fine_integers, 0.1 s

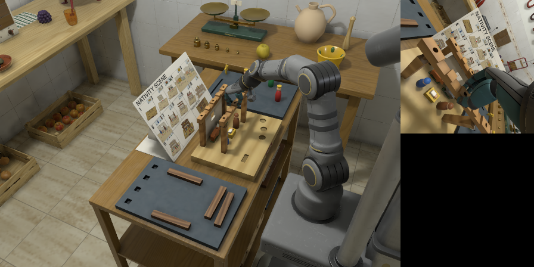R 457 -279 211, 0 -22 -98, 100 4 -1, 17, tips 12 25 105, 18 55 105, 3 54 105. Base. Camera 36 748 1052, 37 -65 -67, -89 -46 -5
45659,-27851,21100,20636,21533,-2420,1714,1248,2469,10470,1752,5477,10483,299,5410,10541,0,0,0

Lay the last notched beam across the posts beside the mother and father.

45623,-27842,20983,20537,21615,-2406,231,1251,2843,10395,1752,5337,10445,310,5202,10475,-2,16,0
